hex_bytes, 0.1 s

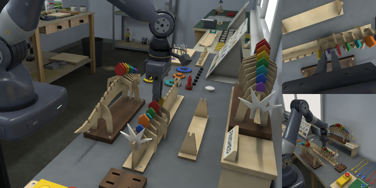R 63 351 755, 0 100 0, -34 0 -94, 15. Base. Camera 491, 2 42 91, 100 -4 0

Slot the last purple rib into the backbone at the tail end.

8067FC85D800800800DDB800800800
